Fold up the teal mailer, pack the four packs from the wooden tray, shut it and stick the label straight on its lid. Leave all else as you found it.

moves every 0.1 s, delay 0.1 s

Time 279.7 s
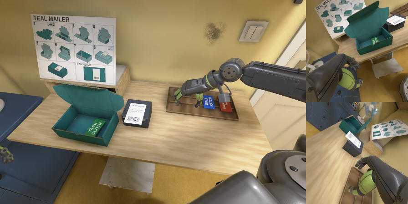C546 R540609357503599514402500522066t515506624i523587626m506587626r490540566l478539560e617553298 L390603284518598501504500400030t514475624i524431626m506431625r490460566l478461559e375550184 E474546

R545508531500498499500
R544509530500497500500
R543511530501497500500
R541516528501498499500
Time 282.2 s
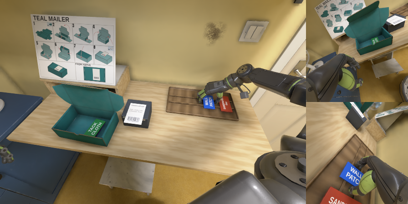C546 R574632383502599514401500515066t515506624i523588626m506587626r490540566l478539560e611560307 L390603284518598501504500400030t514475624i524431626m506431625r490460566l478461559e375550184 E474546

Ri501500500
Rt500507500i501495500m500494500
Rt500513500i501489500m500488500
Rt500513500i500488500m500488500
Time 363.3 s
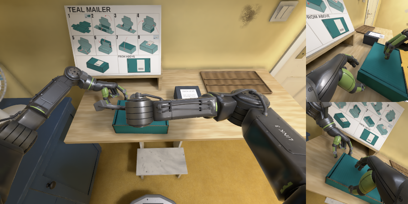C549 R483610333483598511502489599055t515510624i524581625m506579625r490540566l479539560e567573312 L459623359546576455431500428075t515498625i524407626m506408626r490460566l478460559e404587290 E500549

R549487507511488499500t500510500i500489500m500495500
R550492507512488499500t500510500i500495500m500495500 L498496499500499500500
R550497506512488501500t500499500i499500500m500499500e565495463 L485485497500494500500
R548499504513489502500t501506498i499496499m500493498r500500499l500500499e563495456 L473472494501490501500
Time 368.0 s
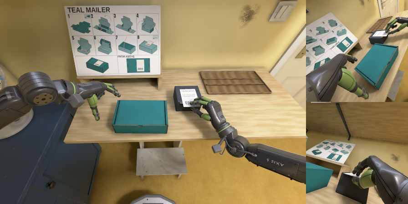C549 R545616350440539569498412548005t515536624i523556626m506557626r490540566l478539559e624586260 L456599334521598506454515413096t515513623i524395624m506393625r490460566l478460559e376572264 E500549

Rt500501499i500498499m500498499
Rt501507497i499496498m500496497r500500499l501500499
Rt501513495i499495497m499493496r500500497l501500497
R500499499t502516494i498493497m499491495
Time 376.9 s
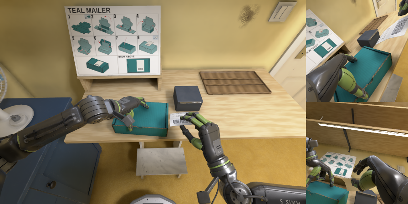C549 R527597314445532577509410543019t515529624i523563625m506563625r490540566l479540559e624589254 L484618335521597508454517413096t515513623i524395624m506391625r490460566l478460559e394592278 E500549

Lm499510502
Lt499494502
Rt500500499 Lm499511502
Lt499493502
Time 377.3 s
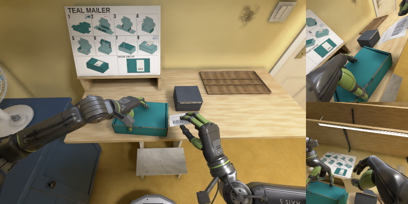C549 R527597314445532577509410543019t514529625i523563625m506563625r490540566l479540559e624589255 L484618335521597508454517413096t515514623i524395624m506391625r490460566l478460559e394592279 E500549

hold
Lm500512502
Lt499493502
Rt501499500 L498503499t499495502i500504501m500512501
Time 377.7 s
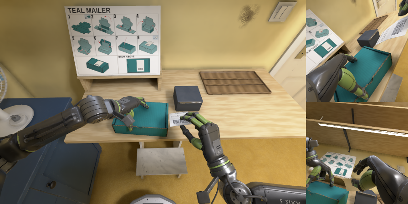C549 R527597314445532577509410543019t514529624i523563625m506563625r490540566l479540559e624589255 L484618335521597508454517413096t515513623i524395624m506392625r490460566l478460559e394592279 E500549

L492489499498501501500t499498501i500505501m500508500
R499499501 L483472500t499499500m500506500
R495496506498501502500 L471466501499502500500t500495502i500503501m500499500
R489492511494502505500 L461471500499504500500t500496501i500501500m500499500
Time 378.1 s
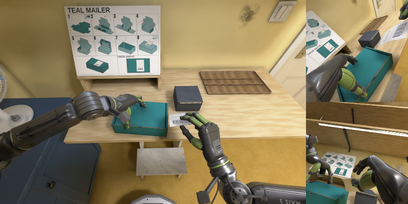C549 R526597314445532577509410543020t515528624i523563625m506563625r490540566l479540559e624589254 L480613335521598507453516413096t515511623i524399625m506400625r490460566l478460559e391589278 E500549

R485490513493503506500 L456478499500504500500i500500499m500501500
R484489514494504506500t500501500 L455484499500504500500i500499499m500501500
R483490515493504506500 L470491499i500499500
R483490515492503506500 L489496499
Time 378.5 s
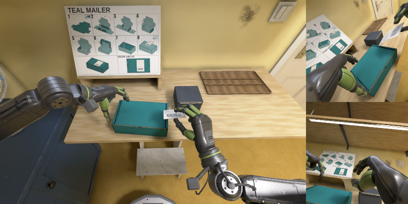C549 R521594320446534577518416551020t515528624i523563625m506563625r490540566l479540559e618596260 L462603334521598505448516416092t515507624i524400625m506400625r490460566l478460559e379577268 E500549

R482491516492503505500
R481492516492503505500e471515526
R479493516493503505500e469514526
R476495515495503504500t499500501e467514522
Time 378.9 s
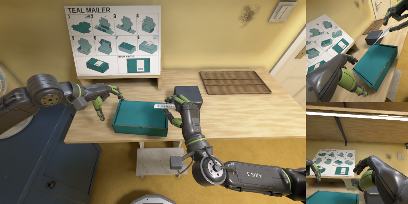C549 R512590328446539574528425560019t515529624i523563625m506563625r490540566l479540559e606603270 L459602334521598505448515416092t515507624i524400625m506400625r490460566l478460559e377575266 E500549

R475499512497502502500e468513518 L500499499
R475504510e471511514
R478507508500500501500e476509509
R482508506e482506505
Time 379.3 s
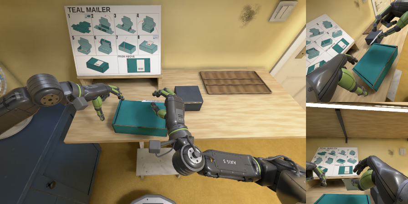C549 R501590334447542574532429563019t515529625i523563625m506563625r490540566l479540559e593609278 L460602334521598505448515416092t515507624i524400625m506400625r490460566l478460559e378575266 E500549

R489509503500500500500t500500499
R495509500
R499505499
R501501499
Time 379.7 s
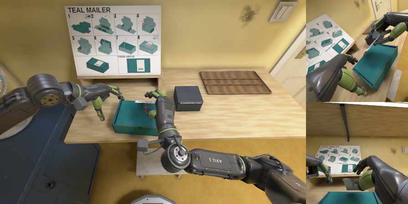C549 R495595336447542574532430563019t515529624i523563625m506563625r490540566l479540559e587612278 L460602334521598505448515416092t515507624i524400625m506400625r490460566l478460559e378575266 E500549

hold
hold
Rt501499500
hold
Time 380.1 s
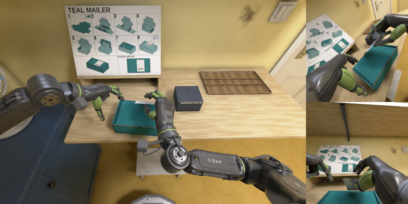C549 R495595336447541574532430563019t515529624i523563625m506563625r490540566l479540559e587612278 L460602334521598505448515416092t515507624i524400625m506400625r490460566l478460559e378575266 E500549

L502499499
hold
hold
hold
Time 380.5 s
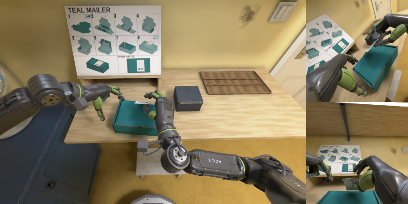C549 R495595336447542574532430563020t515528624i523563625m506563625r490540566l479540559e587612278 L460603334521598505448515416092t515507624i524400625m506400625r490460566l478460559e378575266 E500549

R502501500t500501500 Lt500503500i500497500m500497500
R503504501
R502505502t499501500
R502505500
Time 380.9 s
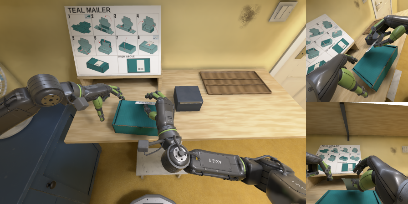C549 R496597336447542574532430563019t516529624i523563625m506563625r490540566l479540559e588612278 L460602334521598505448515416096t515510624i524397625m506397625r490460566l478460559e378575266 E500549

R501506496499500500500
R500507493
R500507491498500501500
R500508492t500500501
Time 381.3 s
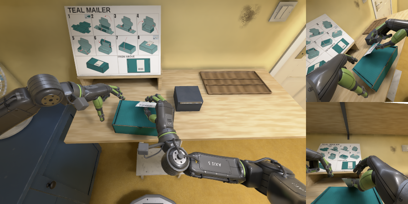C549 R496600335447543573532430564019t515529624i523563625m506563625r490540566l479540559e588613276 L460602334521598505448515416096t515510624i524397625m506397625r490460566l478460559e378575266 E500549

R500508493498500500500
R501509494498500500500e500502498
R501509495498500500500e500501498
R501509496498501500500e500502497 L505499498
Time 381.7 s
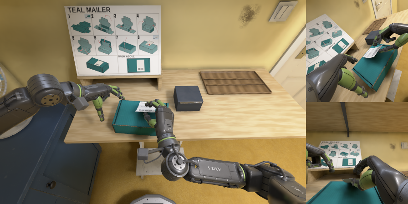C549 R496604332447545572533433566019t515529625i523563625m506563625r490540566l479540559e588614274 L460602334521598505448515416096t515510624i524397625m506397625r490460566l478460559e378575266 E500549

R501510496t501500499e500502496 L522502496501499503500
R501511496499500500500 L540507495502498506500
R501511497498500500500 L547513494503498507500
R501509498t500499500 L545518494502497507500e535520533
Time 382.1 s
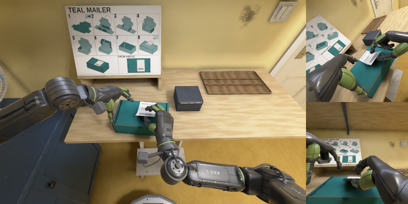C549 R496609331447546571533434568019t515529624i523563625m506563625r490540566l479540559e588615272 L471605334516599507449514415096t515510624i524397625m506397625r490460566l478460559e384580273 E500549

R501505498 L535522495502498506500e530518523
L523523496502499504500
L512521496
L505516498
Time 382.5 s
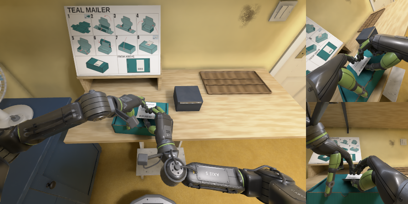C549 R495611331447547571533435568020t515528624i523563625m506563625r490540566l479540559e588616271 L484615332508599509450512414096t515510624i524397625m506397625r490460566l478460559e396588283 E500549

Rt499500500 L502509499
hold
L500503498499500501500
hold
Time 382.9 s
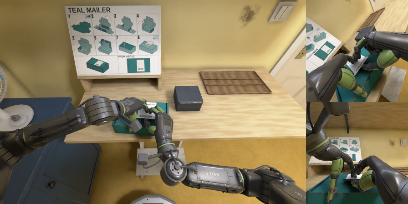C549 R496611331447547571533435568020t514528624i523563625m506563625r490540566l479540559e588616271 L485618333508599511450514414096t515510624i524397625m506396625r490460566l478460559e397591283 E500549

Lm500501501
hold
R500499499t501501500 L500504499
L500506499
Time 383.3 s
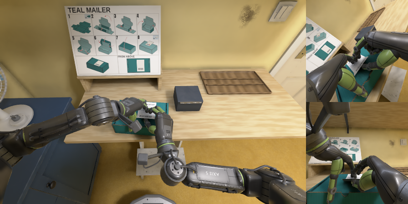C549 R496611331447547571533435568020t514528624i523563625m506563625r490540566l479540559e588616271 L485618333508599511450514414096t515510624i524397625m506396625r490460566l478460559e397591283 E500549

L500507498
L500508498
R500499497
R500499494t501500500
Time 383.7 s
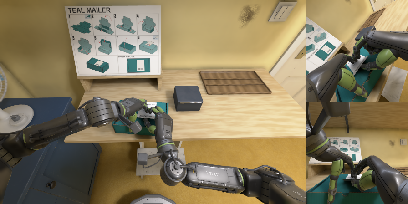C549 R495611331447547571533435568019t515529624i523563625m506563625r490540566l479540559e588616272 L485618333509599513450515415096t515510624i524397625m506396625r490460566l478460559e397591283 E500549

R500498493 Lm500502502
R500498492
R501499493t500501500
R501499494 Lm501503502
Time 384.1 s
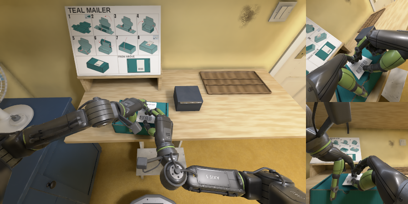C549 R495611328447547571533435568019t515529624i523563625m506563625r490540566l479540559e588616271 L485618333509599513450516415096t515510624i524397625m506395625r490460566l478460559e397592283 E500549

R500499497
Rt500501500
Lm501504501
hold
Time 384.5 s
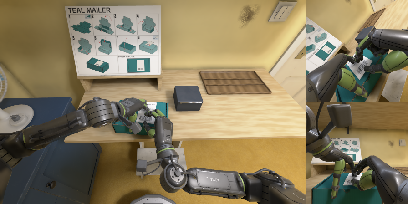C549 R495611327447547571533435568018t515530624i523563625m506563625r490540566l479540559e587617270 L485618333509599513450516415096t515510624i524397625m506395625r490460566l478460559e397592282 E500549

hold
hold
Lm500504502
R500500501 Lm500505502
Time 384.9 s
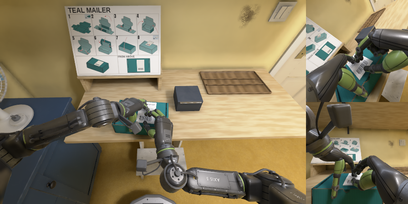C549 R495611327447547571533435568018t515530624i523563625m506563625r490540566l479540559e587617270 L485618333509599513450516415096t515510624i524397625m506396625r490460566l478460559e397592282 E500549

hold
hold
hold
R522491494t500488500i500512500m500512500e522490496 L501497501494498503500m501505502
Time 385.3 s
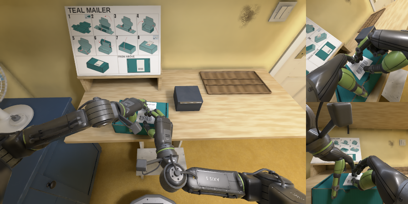C549 R495611327447547571533435568018t515530624i523563625m506563625r490540566l479540559e587617270 L485618333509599513450516415096t515510624i524397625m506396625r490460566l478460559e397591282 E500549

R543483489500499500500t500476500i500520500m500523500e544479490 L503488503492496504500
R553484494500498499500t500476500i500522500e556467487 L506485506491494504500m500505501
R553489500499496497500i500516500m500515500e558457486 L508487507491493505500m499499499
R548491504499491493500e558444485 L508490507492492505500m499497498
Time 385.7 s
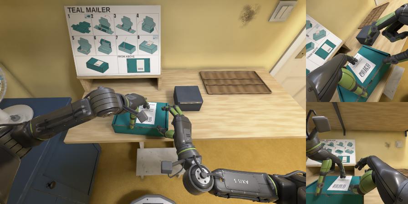C549 R513606325446548569531435569062t515508625i523584626m506585625r490540566l479540559e603609266 L486614334504600503456504410096t515510624i524397625m507401627r490460566l478460559e401589288 E500549

R542493506499487489500i500503500e552437483 L507495506492492505500m500496499
R537493507499486487500e542437481 L505501506493493504500
R532495507498486487500 L503506505495495503500m500499500
R530495507498486487500 L501507503497497502500
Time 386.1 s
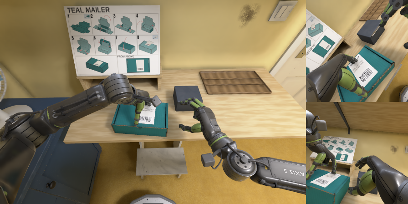C549 R530603328443559558506433574070t515504625i523589626m506589626r490540566l479540559e625582259 L488613337498600492467491406096t515510624i524397625m507397626r490460566l478460559e410587296 E500549

R528495507498486487500 L500507500
R526496507498486488500 L498507491
R525497508498487488500 L496506483
R520497507498489489500 L497506482m501501501
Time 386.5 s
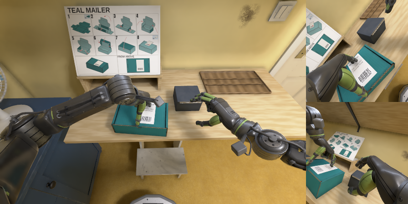C549 R543602331445571544478437574070t515504625i523589626m506589626r490540566l479540559e633564250 L489614336497600492469491405096t515510624i524397625m506392624r490460566l478460559e412588297 E500549

R515497504499490491500 L497505484m501506502
R513497503499491493500 L497505484m501508502
R509497502500494495500 L497505482m501511503
R504498500500498497500 L497505480m501512503
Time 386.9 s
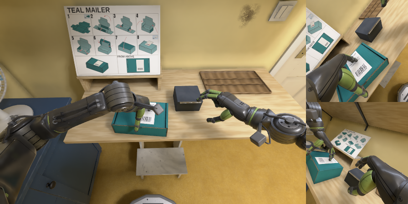C549 R551602333449578535460442571070t515504625i523589626m506589626r490540566l479540559e634558247 L488615330497600493469492405096t515510624i524397625m506389624r490460566l478460559e410589295 E500549

R500499499 L496505478m501512503
L496505476m500512502
L496505476m500512502
L496506477m500512502
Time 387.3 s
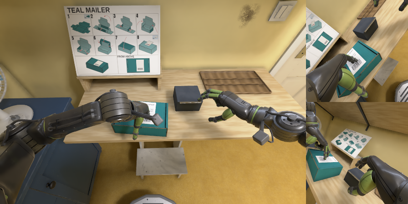C549 R551601333450579535458442570070t515504625i523589626m506589626r490540566l479540559e634556247 L488615322497600493469492405096t515510624i524397625m506395625r490460566l478460559e409590293 E500549

L497505482e498501498
L498505489
hold
hold
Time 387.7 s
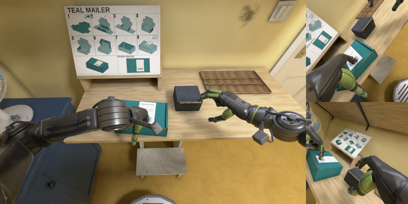C549 R551602333450579535458443571070t515504625i523589626m506589626r490540566l479540559e634556247 L487615317497600493469492405096t515510624i524397625m506398625r490460566l478460559e408591292 E500549

Lm500507501
hold
Rt500488500i500512500m500513500 L493496498497500499500t500503499i500497499m500503502
Rt500484499i500516499m500517500 L483481502497501497500m500502502
Rt500487498 L473471510499502495500i500498499m500496500
L465472514500502493500m500494499
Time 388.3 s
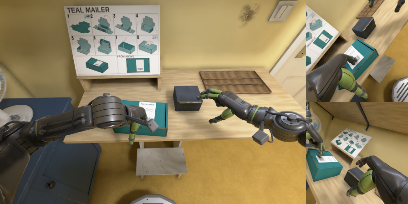C549 R551602333450579535458443571092t515494625i524601626m506600626r490540566l479540559e634556247 L484612317499600491468491406096t515512623i524395624m506401627r490460566l478460559e405589291 E500549

Ri500502499 L460478516501502491500m500494498
L458483517501502490500
Ri500501500 L457486518501502490500
L457488519501502491500
